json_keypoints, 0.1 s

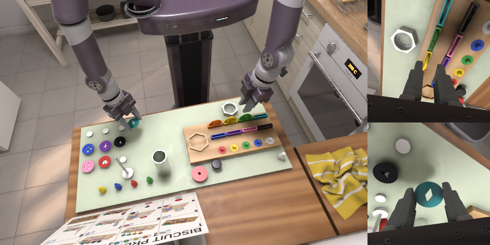R 350 -314 87, 14 20 -97, -66 75 5, 45. L 412 91 143, -5 -19 -98, 99 12 -7, 22. Base. Camera 824 -169 776, -53 5 -85, 19 98 -6
{"right": {"points": [332.7, -337.8, 203.0, 371.4, -338.5, 84.8, 328.2, -289.9, 88.3]}, "left": {"points": [417.4, 113.2, 261.1, 432.7, 93.4, 141.9, 391.2, 88.4, 144.8]}, "base": [0.0, 0.0, 0.000]}

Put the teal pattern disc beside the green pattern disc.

{"right": {"points": [347.7, -297.4, 214.3, 396.3, -274.4, 102.6, 348.7, -234.9, 107.2]}, "left": {"points": [436.5, 93.2, 271.2, 439.8, 66.9, 152.3, 401.7, 52.2, 161.9]}, "base": [-0.1, 0.0, 0.000]}
